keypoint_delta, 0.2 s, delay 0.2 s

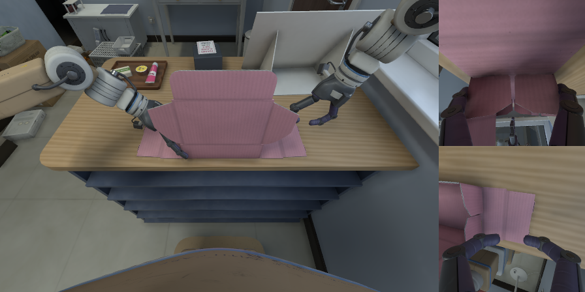R 236 368 339, -26 97 1, 96 26 6, 36, tips 0 -27 130, 0 26 130. L -99 422 345, 69 73 1, -1 -1 100, 126, tips 0 83 141, 0 -79 143. Base. Head 0 54. Camera 1310, 0 82 58, 100 0 0

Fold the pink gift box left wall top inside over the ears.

R497556511533514500527499494t500500500i500500500 L499504499499501501500500501t500481507i500532509 B500500500
